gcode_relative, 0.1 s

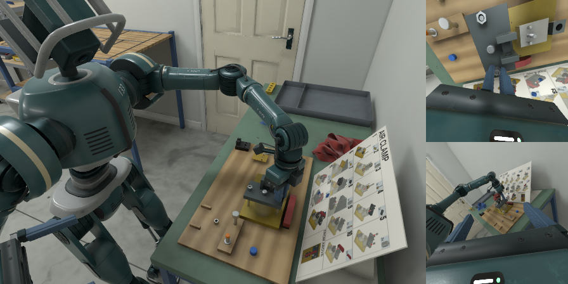R 293 -302 1149, 57 82 -7, 77 -57 -30, 110. L 570 111 969, 0 0 -100, 48 88 0, 12. Base. Camera 599 -424 1542, -33 73 -60, 92 39 -3

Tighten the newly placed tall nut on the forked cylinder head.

T2 G91 G1 X0.4 Y-0.4 Z-0.1 A0.0 B0.2 C-0.1 S0.2
